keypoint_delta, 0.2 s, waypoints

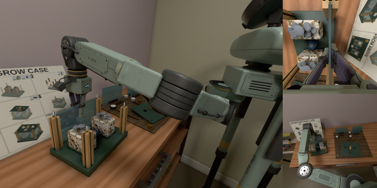R -217 273 465, 0 100 -1, -91 0 42, 3. Base. Camera 395, 4 34 94, 99 -11 0

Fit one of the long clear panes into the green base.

R500509500496499502504499498 B500500500
